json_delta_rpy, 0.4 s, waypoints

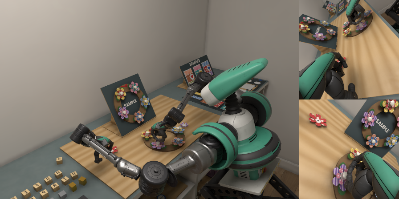R 412 183 54, 0 -1 -100, 100 -10 0, 0, tips 17 39 105, 20 52 107, 7 45 62, -10 43 56, -22 42 51. L 483 476 96, 0 -2 -100, -26 97 -2, 29, tips 16 -17 107, 16 -76 107, 7 -44 74, -9 -40 66, -21 -39 59. Base. Camera -261 983 829, 60 -66 -45, -75 -67 -2

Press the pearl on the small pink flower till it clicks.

{"right": {"position": {"x": -0.2, "y": 0.5, "z": -11.6}, "rotation": {"roll": 0.3, "pitch": -0.2, "yaw": 0.4}, "thumb": {"thumb_x": 3.0, "thumb_y": 15.5, "thumb_z": -10.3}, "index": {"index_x": 3.1, "index_y": -14.0, "index_z": -10.4}, "middle": {"middle_x": 0.0, "middle_y": -1.4, "middle_z": 5.1}, "ring": {"ring_x": 0.0, "ring_y": -1.5, "ring_z": 3.0}, "little": {"little_x": 0.7, "little_y": -1.3, "little_z": 2.5}}, "left": {"position": {"x": -0.2, "y": 0.0, "z": -0.2}, "grip": 0.29, "thumb": {"thumb_x": -0.6, "thumb_y": 0.4, "thumb_z": -0.1}, "index": {"index_x": 0.0, "index_y": -0.1, "index_z": 0.0}, "middle": {"middle_x": 0.0, "middle_y": 0.0, "middle_z": -0.8}, "ring": {"ring_x": 0.0, "ring_y": 0.1, "ring_z": 0.0}, "little": {"little_x": 0.2, "little_y": 0.0, "little_z": 0.1}}, "base": {"forward": 0.1, "left": 0.0, "turn_left": 0.0}}
